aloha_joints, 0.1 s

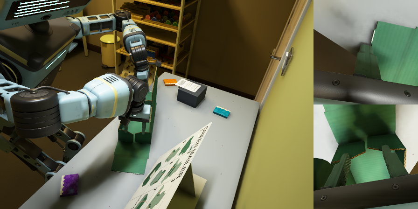R joints 139 34 -112 98 -74 72 -35, 531 -150 77, 0 9 -100, -100 -7 0, 57. L joints 125 47 -102 114 -105 76 -108, 520 215 25, 23 2 -97, 5 -100 0, 0. Torso joints 341. Base. Camera 659 -774 705, -6 79 -62, 99 14 7
[2.178, 0.824, -1.779, 1.981, -1.831, 1.329, -1.888, 0.00, 2.427, 0.589, -1.955, 1.711, -1.294, 1.261, -0.604, 0.51, 0.341, 0.000, 0.000, 0.000]

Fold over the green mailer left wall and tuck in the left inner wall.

[2.187, 0.852, -1.717, 1.986, -1.755, 1.285, -1.911, 0.00, 2.410, 0.586, -1.964, 1.709, -1.304, 1.245, -0.605, 0.50, 0.340, 0.000, 0.000, 0.000]
